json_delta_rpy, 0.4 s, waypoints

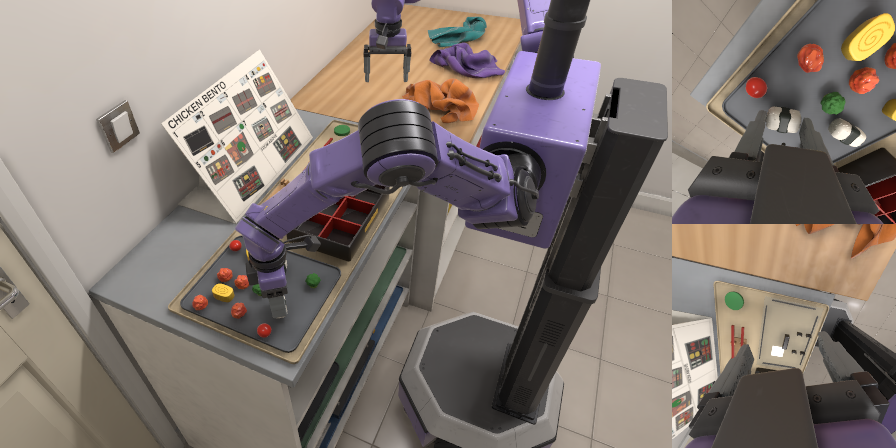R 465 -259 217, 0 0 -100, -93 -37 0, 94. L 436 428 53, 0 0 -100, 60 -80 0, 49. Base. Camera 34 916 850, 34 -64 -69, -90 -43 -4

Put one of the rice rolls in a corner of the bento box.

{"right": {"position": {"x": -0.5, "y": -0.6, "z": 0.4}}, "left": {"position": {"x": 14.6, "y": -52.5, "z": 63.0}, "rotation": {"roll": 0.3, "pitch": 0.2, "yaw": -10.9}, "grip": 0.50}}
